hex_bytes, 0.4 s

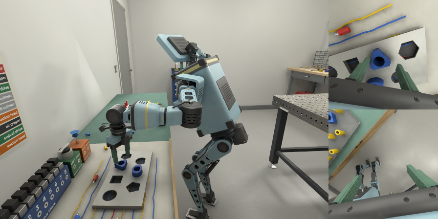R 176 196 1631, 0 100 0, 49 0 87, 110. L -211 465 697, 0 100 -1, 54 1 84, 64. Base. Camera 528, -1 33 94, 100 4 0

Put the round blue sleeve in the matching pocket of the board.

800800800800800800000A89BDE7157EE8117E26AD800800800
